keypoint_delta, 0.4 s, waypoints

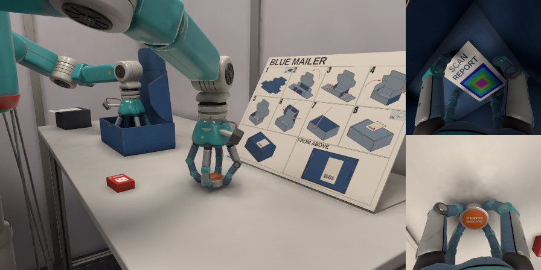R 18 228 630, 0 100 1, -95 0 31, 43, tips 0 -26 123, 29 0 122, 0 30 123, -27 0 123. L -233 225 1029, 1 100 0, -54 0 84, 91, tips 0 53 126, 58 0 127, 0 -51 128, -56 0 128. Base. Camera 244, 0 21 98, 100 2 0

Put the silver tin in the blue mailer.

R500469500486500505514500496t500518492i477500490m500474489r525500489 L497476498488500534524501477t500517496i514500493m500484495r483500493
